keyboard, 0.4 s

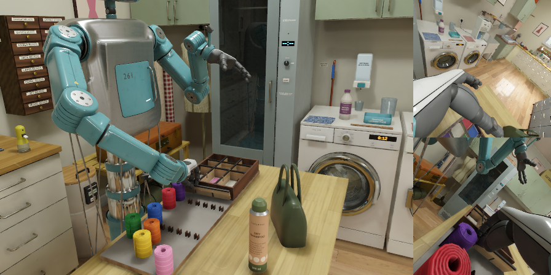R -60 493 1008, 19 90 39, 39 -43 81, 0, tips 15 40 124, 21 53 125, 5 54 125. L 108 157 1250, 34 45 -83, -79 -35 -51, 96, tips 15 12 123, 21 -106 124, 4 -106 125. Base. Camera 551, -1 31 95, 100 2 0

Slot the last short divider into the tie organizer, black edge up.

R> r57 k1 j1
